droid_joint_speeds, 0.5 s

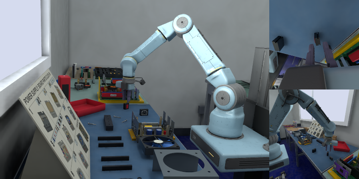R joints 57 38 32 104 -41 54 -64, 475 -288 59, 0 0 -100, 62 -78 0, 22. Torso joints 458. Base. Camera 693 1067 411, -18 -96 -21, -98 17 6

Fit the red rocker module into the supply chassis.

[-0.03, 0.07, -0.05, 0.02, -0.02, -0.10, 0.08, 0.69, 0.000, 0.000, 0.000, 0.000]
